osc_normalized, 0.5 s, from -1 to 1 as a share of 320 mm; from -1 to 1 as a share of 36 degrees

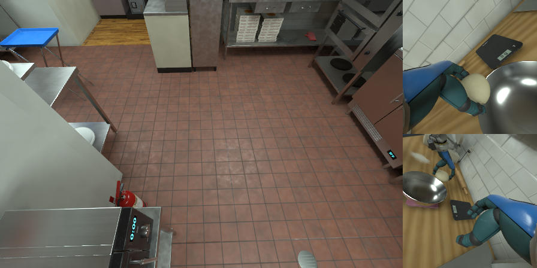R 622 -265 262, 6 7 -100, 70 71 9, 60, tips 15 9 124, 21 84 126, 4 84 125. L 653 71 142, 1 0 -100, -100 -1 -1, 72, tips 15 -1 125, 21 -88 125, 4 -89 125. Base. Camera -1541 599 838, 2 56 -83, 100 -4 -1

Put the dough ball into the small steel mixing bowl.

[0.000, 0.000, 0.000, 0.000, 0.000, 0.000, -0.24, 0.000, 0.000, 0.000, 0.000, 0.000, 0.000, 0.000, 0.000, 0.000, -0.166, -0.178, -0.075, 0.000, 0.000, 0.000, -0.45, 0.000, 0.000, 0.000, 0.000, 0.000, 0.000, 0.000, 0.000, 0.000, 0.000, 0.000, 0.000]
